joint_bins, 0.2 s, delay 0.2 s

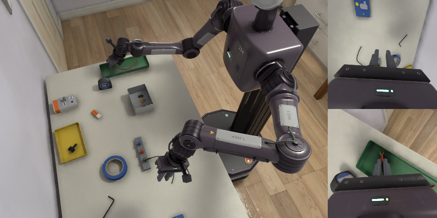R joints 27 12 5 74 11 -76 -146, 655 -405 26, 39 -24 -89, -76 -62 -17, 5. L joints 119 64 -118 102 -70 -9 34, 562 366 191, 41 12 -91, 91 -5 40, 21. Torso joints 707. Base. Camera 628 682 1199, -13 -52 -85, -96 28 -2

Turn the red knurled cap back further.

128 128 128 128 128 128 128 38 128 128 128 128 128 128 128 48 128 128 128 128
